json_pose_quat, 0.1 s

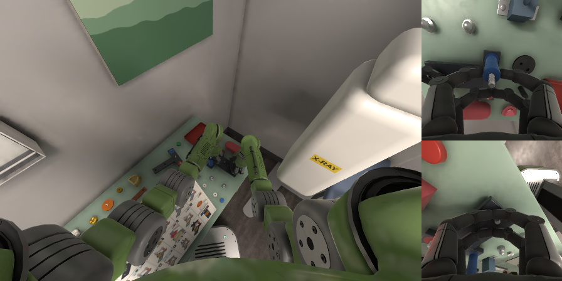R 464 -195 817, -7 22 -97, -100 -6 6, 0, tips 18 -4 127, 18 6 128, -18 6 129, -18 -5 130. L 528 -72 870, 0 0 -100, 64 77 1, 19, tips 18 17 130, 18 -18 131, -18 -6 126, -18 7 126. Base. Head -7 56. Camera 101 -9 1683, 56 -7 -83, -12 -99 0
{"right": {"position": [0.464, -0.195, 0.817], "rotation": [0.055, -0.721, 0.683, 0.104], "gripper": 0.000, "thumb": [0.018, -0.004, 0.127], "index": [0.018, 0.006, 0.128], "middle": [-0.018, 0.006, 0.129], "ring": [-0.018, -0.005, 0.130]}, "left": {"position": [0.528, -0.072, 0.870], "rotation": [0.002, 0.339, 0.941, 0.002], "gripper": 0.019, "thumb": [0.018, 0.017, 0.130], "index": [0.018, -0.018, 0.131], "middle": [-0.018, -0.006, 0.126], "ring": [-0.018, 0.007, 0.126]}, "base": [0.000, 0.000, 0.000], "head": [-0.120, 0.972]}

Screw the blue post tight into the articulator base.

{"right": {"position": [0.459, -0.194, 0.806], "rotation": [0.056, -0.719, 0.683, 0.115], "thumb": [0.018, 0.001, 0.125], "index": [0.018, -0.006, 0.123], "middle": [-0.018, -0.006, 0.122], "ring": [-0.018, 0.006, 0.123]}, "left": {"position": [0.522, -0.076, 0.868], "rotation": [0.002, 0.568, 0.823, 0.001], "gripper": 0.005, "thumb": [0.018, 0.014, 0.129], "index": [0.018, -0.009, 0.127], "middle": [-0.018, -0.009, 0.128], "ring": [-0.018, 0.010, 0.128]}}
